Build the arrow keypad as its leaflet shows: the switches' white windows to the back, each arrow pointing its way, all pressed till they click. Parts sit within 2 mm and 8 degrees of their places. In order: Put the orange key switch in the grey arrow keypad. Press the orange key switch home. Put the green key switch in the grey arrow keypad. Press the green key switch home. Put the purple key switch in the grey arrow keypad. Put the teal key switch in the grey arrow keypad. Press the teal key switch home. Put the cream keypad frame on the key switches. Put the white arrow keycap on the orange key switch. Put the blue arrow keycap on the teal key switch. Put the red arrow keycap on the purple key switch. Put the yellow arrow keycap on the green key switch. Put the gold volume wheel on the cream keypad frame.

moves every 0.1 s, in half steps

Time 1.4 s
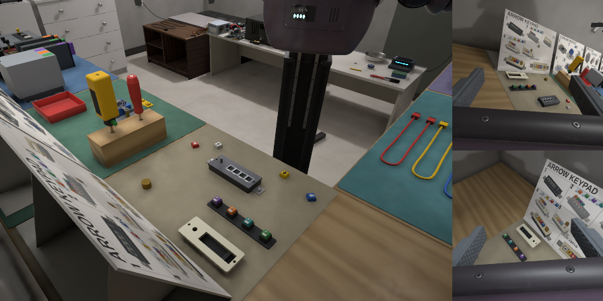C537 R485526388516550415402500481110e440528501 L609557347402507480479461590110e693546441

R499500503500500500460 L500498504
R502506499500498500460
R507518495503496501460
R512540488507492501500
R520562476512486502460
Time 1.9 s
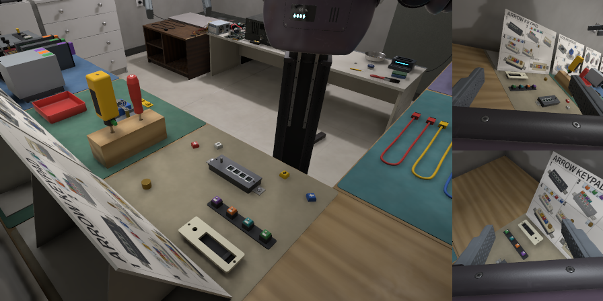C537 R487532386520553418403500476079e439529499 L609557347402507480479461590110e693546441

R528578468515482504460
R531590465516480506460
R531592465516478506460
R531592465516478506470
R531592467516478506500
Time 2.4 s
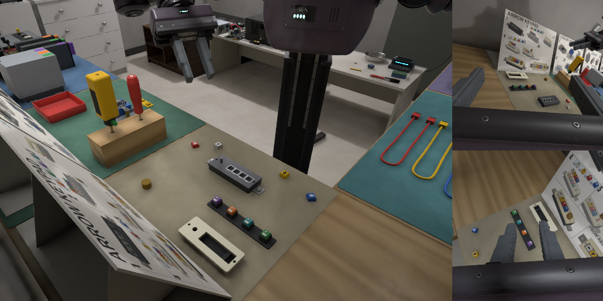C537 R496558375532567433410500456028e441540482 L609557347402507480479461590110e693546441

R531592465517480508500
R529590466515480509500
R529592466515478509500
R529592466515480509500
R529590466513480510500
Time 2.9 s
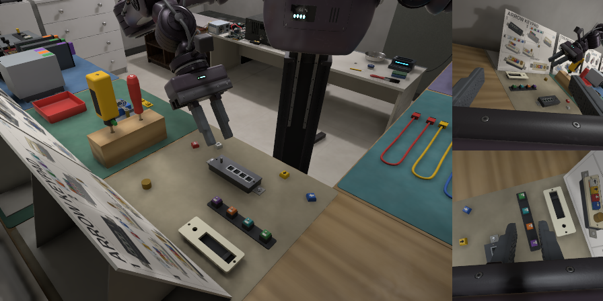C537 R505584365538578451421500439028e447550464 L609557347402507480479461590110e693546441

R525592467514480512500
R523592468512480512500
R521582473508484509500
R515572480508488508500
R509552490504492505500
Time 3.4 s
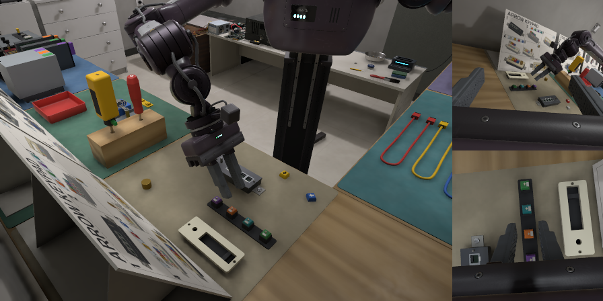C537 R511607357537586466432500427028e457555450 L609557346402507480479461590110e693546441

R503532497
R499518503
hold
hold
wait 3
R497496503
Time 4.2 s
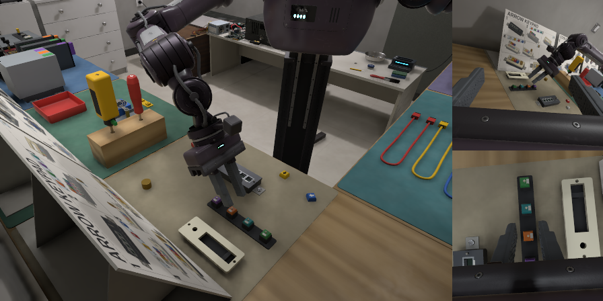C537 R511611357537586466432500427028e458556449 L609557347402507480479461590110e693546441

hold
R497496503
L500498504
hold
hold
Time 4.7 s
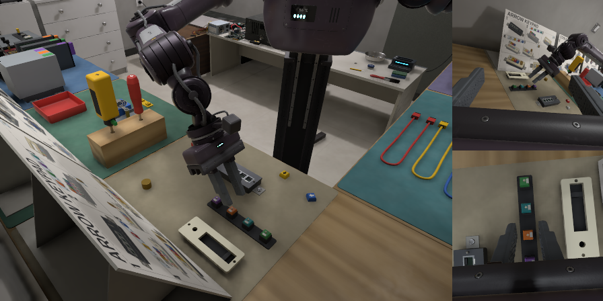C537 R511610357537586465432500427028e458556449 L609557346402507480479461590110e693546441

R500506504
R502516506
R502528504
R499534503500502500500
R499530503
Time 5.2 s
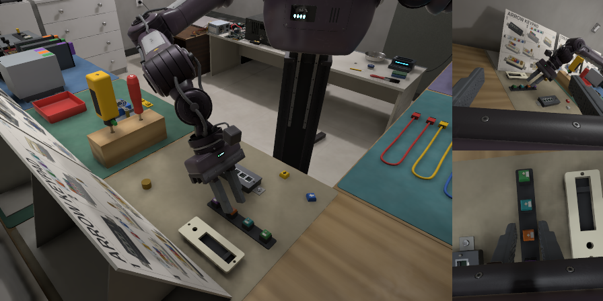C537 R511617357537586465431500427028e459558450 L609557346402507480479461590110e693546441

R500520504
R499510503
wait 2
R499498503500500500491
hold
R501498502500500500472
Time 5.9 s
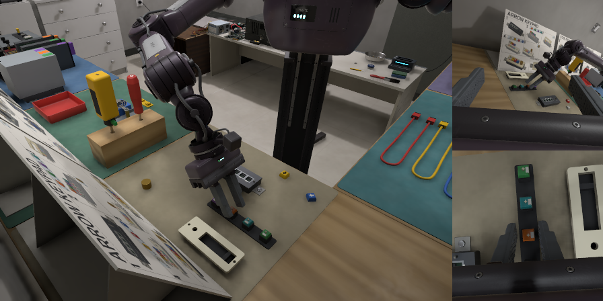C537 R511619357537586465431500427028e459559451 L609557346402507480479461590110e693546441

hold
hold
hold
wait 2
R499484503
R501468508
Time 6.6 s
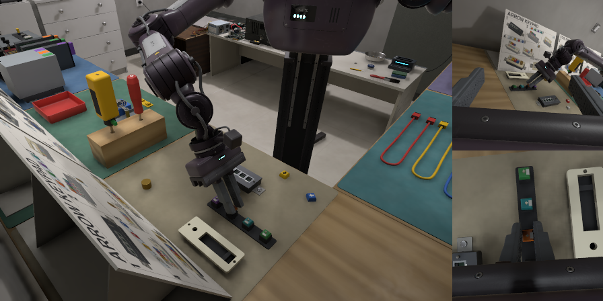C537 R511617357537586465431500427014e459559450 L609557346402507480479461590110e693546441

R511462535503500497500
R522466562506498493500
R531478578508498492500
R534494583509500492500
R531508576509500492500
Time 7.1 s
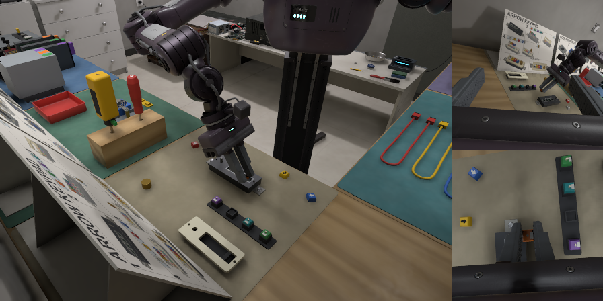C537 R519611375542586471432509427014e454558458 L609557347402507481479461590110e693546441

R524518561508500492500
R514522538
R504520514
R499510503
hold
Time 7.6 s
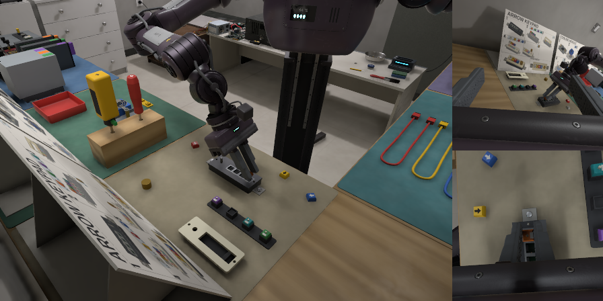C537 R521616382544586473432512428014e452560463 L609557346402507480479461590110e693546441

R499500503
hold
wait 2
R501502502
R501506502498500501500
R499510503
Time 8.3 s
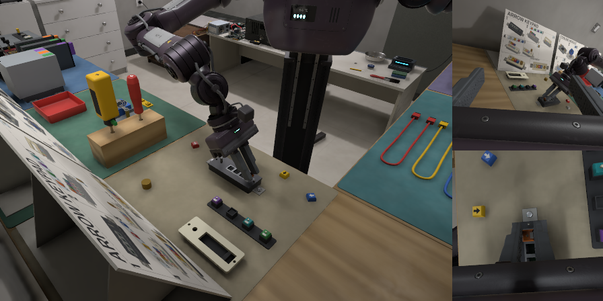C537 R521617382544586473432512427014e452561463 L609557347402507480479461590110e693546441

R499510503
R497508503
R497508503
R499504503
R499502503501500502510
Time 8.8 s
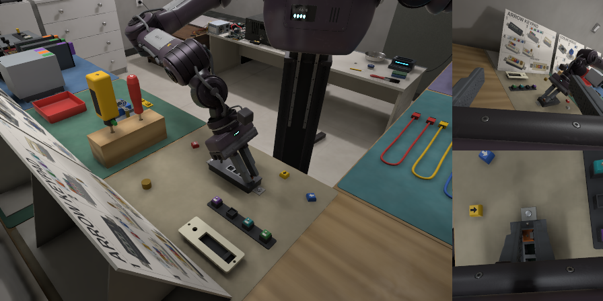C537 R521619382544586472432511428014e452561464 L609557347402507480479461590110e693546441

R499502503500500500507
hold
R499500503
hold
hold
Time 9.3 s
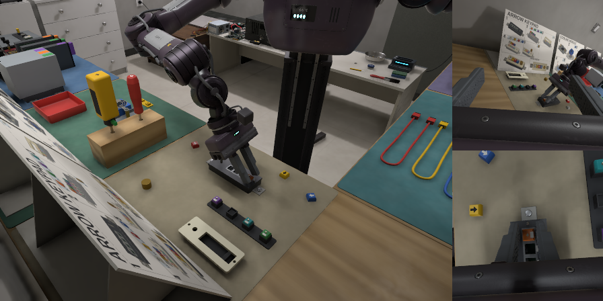C537 R521619382544586472432511428021e452561464 L609557347402507480479461590110e693546441

R500498500499500503500
R499490503491500510500
R500482504485500515500
R498486505487500510500
hold
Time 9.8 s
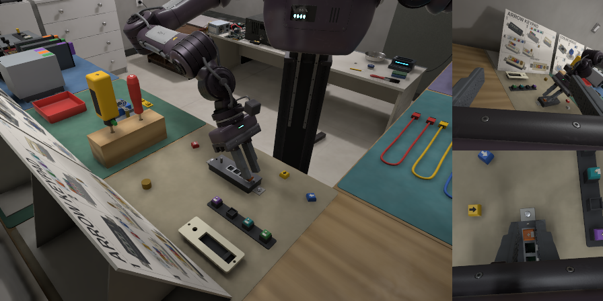C537 R521616382537586465432500427021e451561465 L609557347402507480479461590110e693546441

hold
R499500503500500500487
hold
hold
R499498503
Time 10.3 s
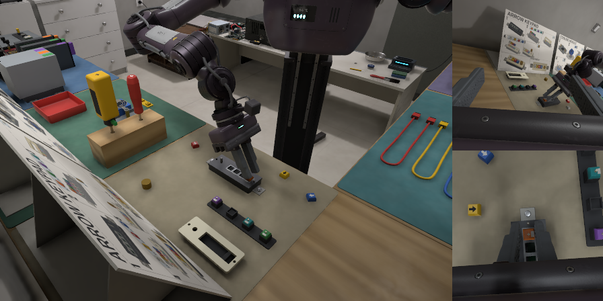C537 R521616382537586465432500427010e451561466 L609557347402507480479461590110e693546441

hold
hold
hold
R499506503
R499514503
R498518505
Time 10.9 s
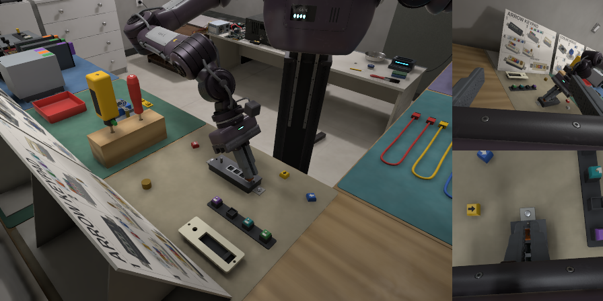C537 R521617382537586465432499427007e451561466 L609557347402507480479461590110e693546441

R496524506
hold
hold
hold
hold
R497508503
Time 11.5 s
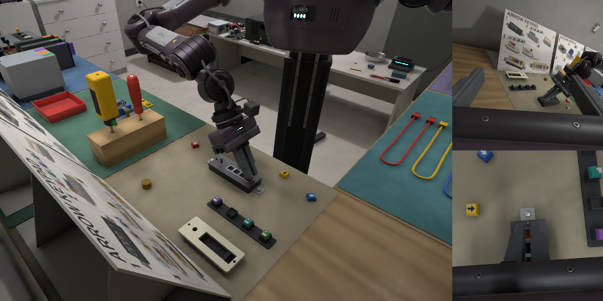C537 R521618382537585464432499427007e451561467 L609557347402507480479461590110e693546441

R498492501503500503522
R500476496503500501500
R504464483
R508470453
R511482419
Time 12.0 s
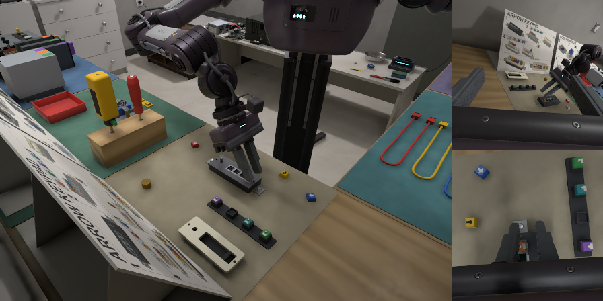C537 R522612374537586465432500427027e453560460 L609557347402507480479461590110e693546441

R514490400
R514496400497500499500
R515500402
R511508408
R509520429
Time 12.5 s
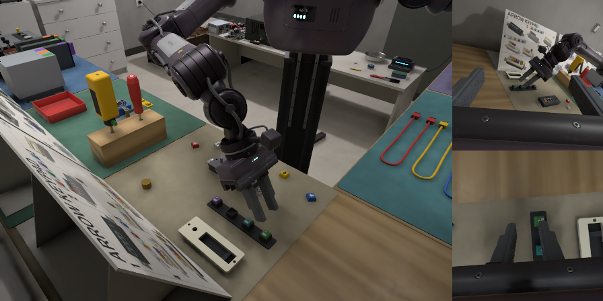C537 R527613347538586465432500427029e468557440 L609557346402507480479461590110e693546441

R504530455
R499530478
R498522496
R499510503
hold
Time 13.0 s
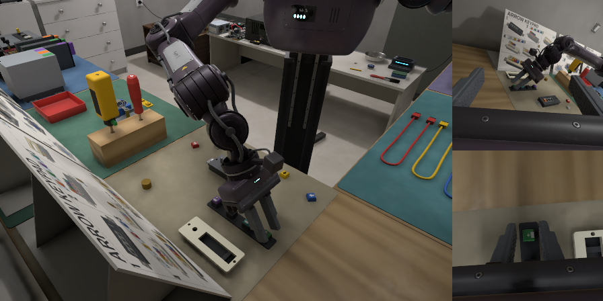C537 R527619342537586464432500427029e473558436 L609557347402507480479461590110e693546441

hold
R499500503499500498490
R499500503499500498471
hold
hold
hold
